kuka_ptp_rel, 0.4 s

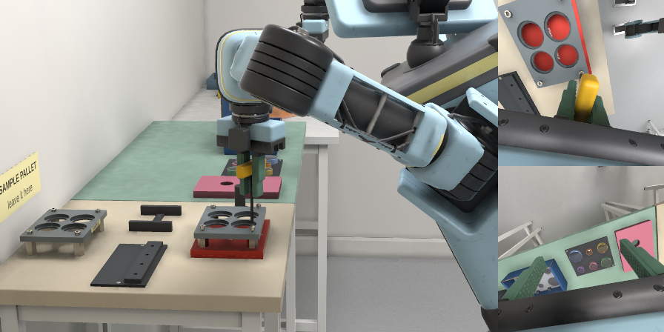R joints 25 120 28 110 126 -99 31, 375 -398 247, 0 0 -100, 0 100 0, 110. L joints 155 39 -110 120 116 -80 143, 410 154 123, 1 0 -100, -93 35 -1, 15. Torso joints 384. Base. Camera 127 1398 511, 22 -94 -26, -98 -22 -2

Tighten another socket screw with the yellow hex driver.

L: PTP_REL {A1 -1.31, A2 0.25, A3 -0.09, A4 0.58, A5 -1.42, A6 0.52, A7 -1.91}
L: GRIP(0.4)
